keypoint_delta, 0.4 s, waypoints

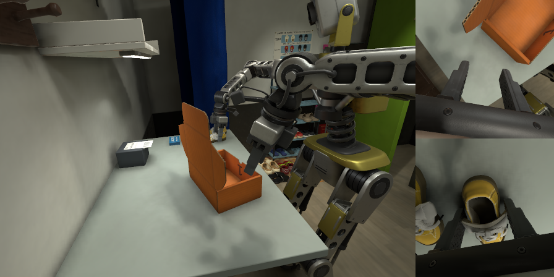R 26 392 1013, -15 99 -5, 32 0 -95, 55. L 92 227 409, -27 93 24, 58 -4 81, 46. Base. Camera 412, -2 36 93, 100 7 0

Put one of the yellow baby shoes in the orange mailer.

R501505500504500490498499508 L432481463533493512507488571 B500500500
